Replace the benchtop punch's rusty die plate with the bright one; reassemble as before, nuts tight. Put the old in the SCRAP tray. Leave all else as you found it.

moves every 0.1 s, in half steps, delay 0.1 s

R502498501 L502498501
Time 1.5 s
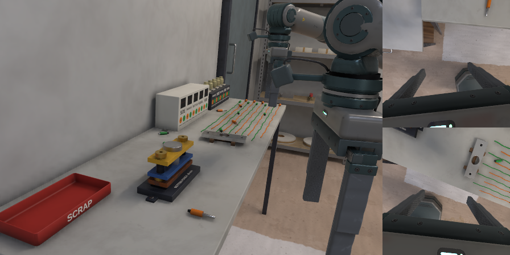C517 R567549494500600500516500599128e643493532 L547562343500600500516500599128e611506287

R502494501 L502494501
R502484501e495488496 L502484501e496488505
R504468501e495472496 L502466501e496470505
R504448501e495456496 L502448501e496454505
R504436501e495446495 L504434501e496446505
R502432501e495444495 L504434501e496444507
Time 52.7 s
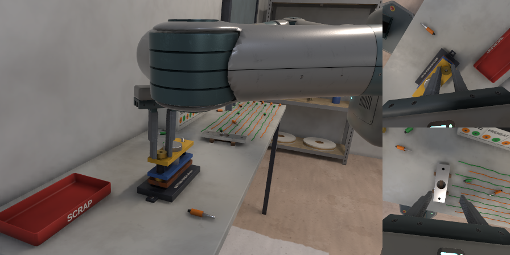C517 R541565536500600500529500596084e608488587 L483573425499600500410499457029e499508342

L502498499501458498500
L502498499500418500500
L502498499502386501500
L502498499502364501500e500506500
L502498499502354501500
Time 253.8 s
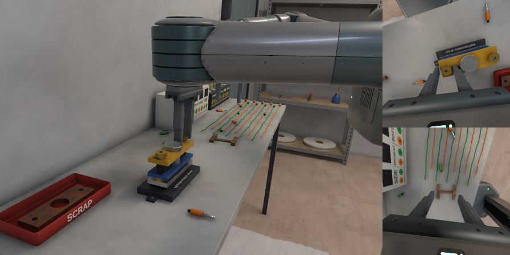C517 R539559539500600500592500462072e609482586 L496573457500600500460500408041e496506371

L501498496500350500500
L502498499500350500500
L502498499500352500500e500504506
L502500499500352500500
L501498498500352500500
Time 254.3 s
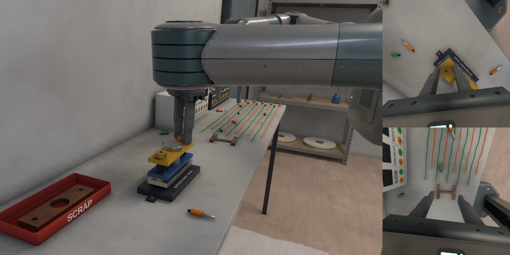C517 R539559539500600500592500462072e609482586 L496572456500600500561500421041e496507371

L501498498500350500500
L502498499500350500500e500504506
L503498497500352500500
L503498497500352500500
L501498496500352500500
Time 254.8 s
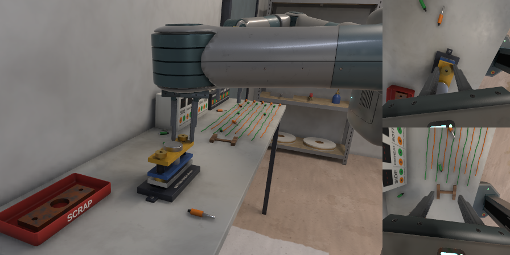C517 R539559539500600500592500462072e609482586 L496573456500600500599500516041e496508371

L501498496500350500500
L501498498500350500500e501508504
L502498499500352500500
L502498499500352500500
L502498499500352500500
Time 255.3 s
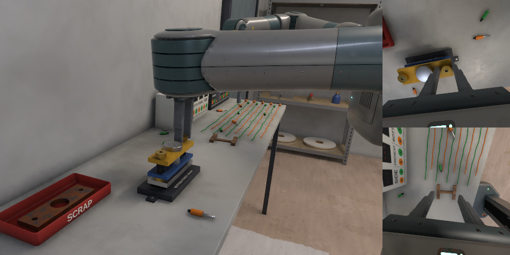C517 R539559539500600500592500462072e609482586 L496572456500600500534500594041e497509372

L501498498500350500500e501510504
L501498498500350500500
L502498499500352500500
L502498499500364500500e501508504
L502498499500438500500
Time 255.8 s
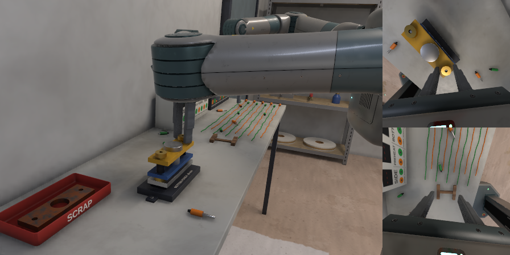C517 R539559539500600500592500462072e609482586 L496572456501600500434501575041e497512372

L501498496499528502460
L503498497502602501500
L503498497502636501500
L501498498500646500500e499490502
L501498498500648500500
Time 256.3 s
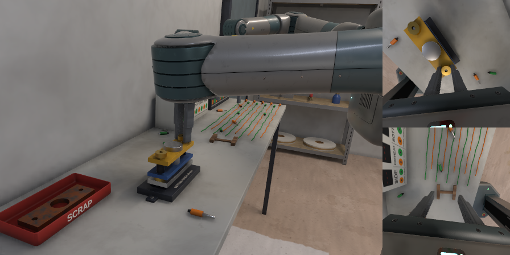C517 R539559539500600500592500462072e609482586 L496573456500600500444500583027e497512372

L501498498500650500500
L501498498500650500500
L501498498500650500500e499492502
L501498498500648500500
L501498498500648500500
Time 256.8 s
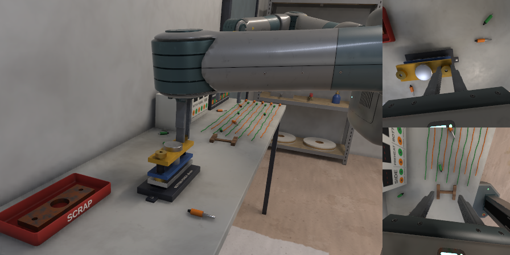C517 R539559539500600500592500462072e609482586 L496573456500600500545500589027e497510372

L501500498500648500500e499492502
L501500498500650500500
L501500498500650500500
L501500498500650500500
L501500498500648500500e499492502
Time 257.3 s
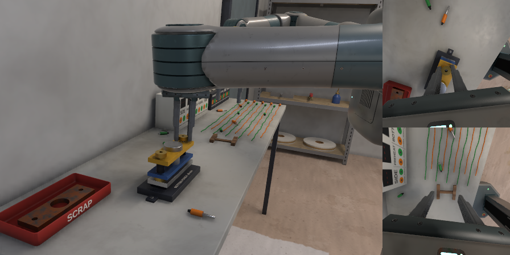C517 R539559539500600500592500462072e609482586 L496573456499600500600501503027e496508371

L501500498498648499500
L501500498498648499500
L502500499498650499500
L502500499500650500500
L502500499500650500500e499494502
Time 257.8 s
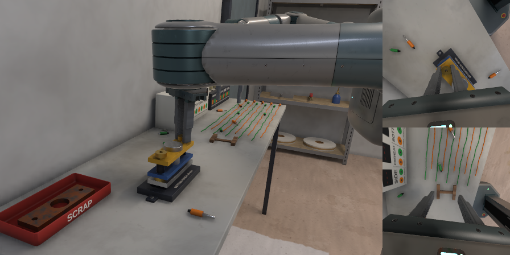C517 R539559539500600500592500462072e609482586 L496573456500600500551500414027e496507371

L502500499500648500500
L501500496500648500500
L501500496500650500500
L501500498500650500500
L502500499500648500500e500492508
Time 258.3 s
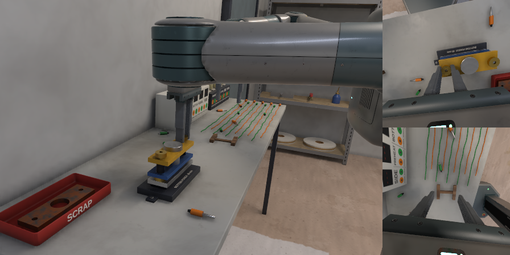C517 R539559539500600500592500462072e609482586 L496573456500600501459501409027e496506371

L502500499500642500500
L502500499500608500500
L502500499500562500500
hold
hold
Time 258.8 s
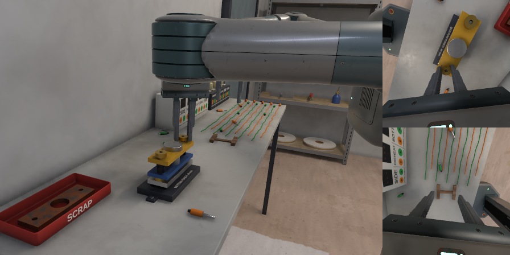C517 R539559539500600500592500462072e609483586 L496573456501600500401501484027e496504371

L501498498500502500500
hold
hold
hold
L501498498499454502514
L501498498499408502500
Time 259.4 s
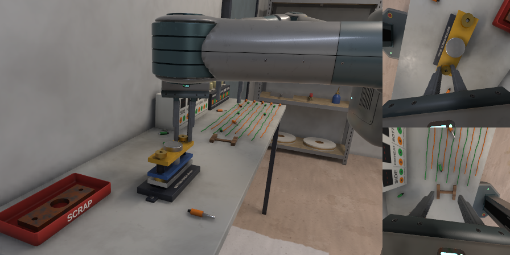C517 R539559539500600500592500462072e609483586 L496573456501600500401501487027e496504371

L503498497500370500500
L503498497500358500500
L503498497500352500500e500502500
L501498498500352500500
L501498498500350500500
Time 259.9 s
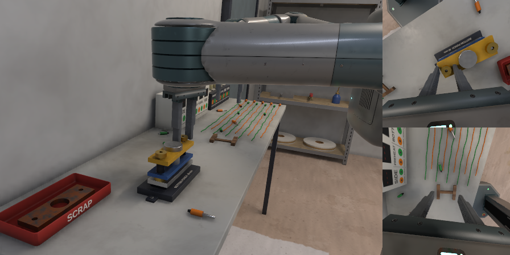C517 R539559539500600500592500462072e609483586 L496573456500600500442500419041e496506371

L501498498500352500500
L501498498500350500500
L501498496499352502500e501506504
L503498497499350502500
L502498499500352500500
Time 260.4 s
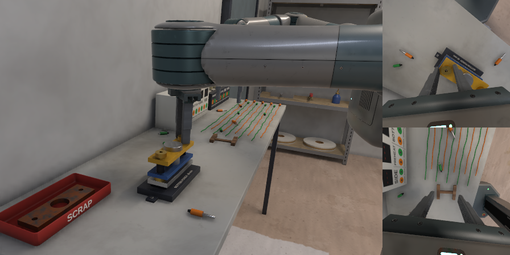C517 R539559539500600500592500462072e609483586 L496573456500600500543500410041e496507371

L502500499500352500500e500504506
L501500498500352500500
L501498498500350500500
L503498497500350500500
L503498497500350500500
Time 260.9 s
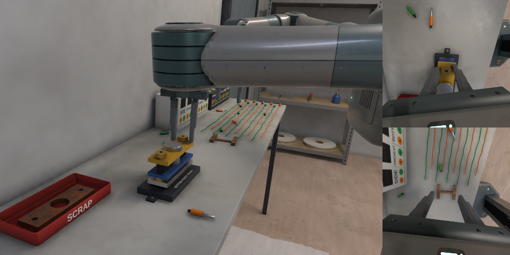C517 R539559539500600500592500462072e609482586 L496573456500600500600500494041e496508371

L503498497500352500500e501508504
L502498499500352500500
L501498498500352500500
L501500498500350500500e501510504
L501498498500350500500
